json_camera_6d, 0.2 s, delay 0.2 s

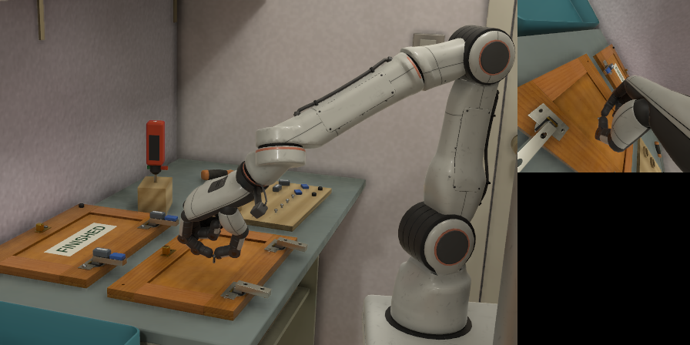R -88 165 1452, 3 82 58, -97 -10 20, 0, tips 25 53 154, 26 77 156, 10 63 97, -14 59 86, -30 57 78. Camera 1391, 3 -96 -26
{"arm": {"position": [-0.088, 0.165, 1.452], "rotation": [-0.222, 0.570, -0.791, -0.974, -0.102, 0.200], "gripper": 0.000, "thumb": [0.025, 0.053, 0.154], "index": [0.026, 0.077, 0.156], "middle": [0.010, 0.063, 0.097], "ring": [-0.014, 0.059, 0.086], "little": [-0.030, 0.057, 0.078]}}

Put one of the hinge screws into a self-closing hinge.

{"arm": {"position": [-0.078, 0.187, 1.378], "rotation": [-0.277, 0.556, -0.783, -0.959, -0.103, 0.265], "gripper": 0.000, "thumb": [0.024, 0.055, 0.154], "index": [0.026, 0.075, 0.156], "middle": [0.009, 0.062, 0.098], "ring": [-0.015, 0.059, 0.086], "little": [-0.030, 0.057, 0.079]}}
